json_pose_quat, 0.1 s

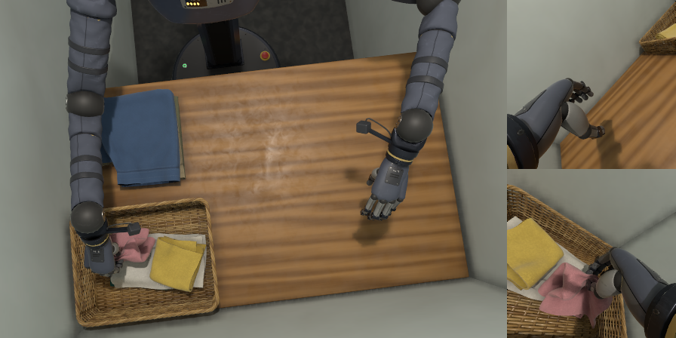R 715 -341 130, 6 -1 -100, 98 -20 6, 8, tips 10 38 123, 21 59 125, 4 62 125, -13 58 122, -28 57 109. L 636 338 239, 29 -12 -95, -88 36 -31, 69, tips 15 -5 124, 21 -89 125, 4 -89 125, -13 -89 122, -28 -91 109. Base. Camera 617 47 1169, -9 1 -100, 13 99 0
{"right": {"position": [0.715, -0.341, 0.130], "rotation": [0.022, 0.776, 0.630, 0.019], "gripper": 0.008, "thumb": [0.010, 0.038, 0.123], "index": [0.021, 0.059, 0.125], "middle": [0.004, 0.062, 0.125], "ring": [-0.013, 0.058, 0.122], "little": [-0.028, 0.057, 0.109]}, "left": {"position": [0.636, 0.338, 0.239], "rotation": [0.088, -0.550, 0.820, -0.131], "gripper": 0.069, "thumb": [0.015, -0.005, 0.124], "index": [0.021, -0.089, 0.125], "middle": [0.004, -0.089, 0.125], "ring": [-0.013, -0.089, 0.122], "little": [-0.028, -0.091, 0.109]}, "base": [0.000, 0.000, 0.000]}

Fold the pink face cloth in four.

{"right": {"position": [0.729, -0.346, 0.125], "rotation": [0.031, 0.777, 0.628, 0.025], "gripper": 0.000, "thumb": [0.017, 0.050, 0.118], "index": [0.021, 0.052, 0.123], "middle": [0.004, 0.057, 0.123], "ring": [-0.012, 0.056, 0.122]}, "left": {"position": [0.636, 0.338, 0.238], "gripper": 0.070, "little": [-0.028, -0.091, 0.108]}}
